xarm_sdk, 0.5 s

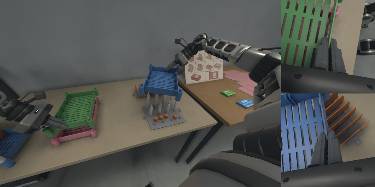R 518 -472 236, 48 47 -74, 71 -71 0, 3. L 485 122 116, -15 -55 -82, -97 26 0, 3. Base. Head -30 37. Camera 115 -44 470, 69 -40 -61, -50 -86 0
right.set_servo_cartesian([517.7, -472.2, 235.9, 179.8, -42.1, 45.2])
right.set_gripper_position(21)
left.set_servo_cartesian([484.8, 121.8, 116.1, 179.9, -34.9, -104.8])
left.set_gripper_position(21)
base.move(0.0, 0.0, 0.0)
head.move(-30.2, 37.3)

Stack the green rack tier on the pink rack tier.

right.set_servo_cartesian([517.2, -471.9, 236.8, 180.4, -42.3, 44.8])
right.set_gripper_position(1)
left.set_servo_cartesian([483.4, 131.3, 108.4, 180.3, -34.9, -105.1])
left.set_gripper_position(0)
base.move(0.1, -0.1, 0.0)
